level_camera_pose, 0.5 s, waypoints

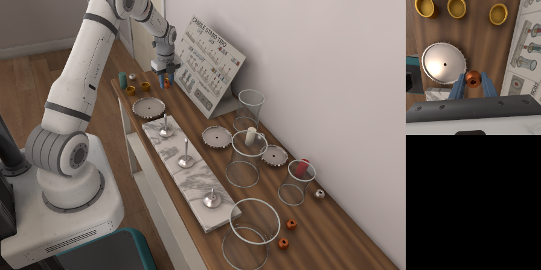R -109 757 1067, 0 100 1, 79 0 62, 32. Base. Camera 865, 4 70 71, 100 -6 0
R473689517500600501579500562032 B500500500

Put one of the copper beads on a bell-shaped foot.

R476674469500600500578500562029
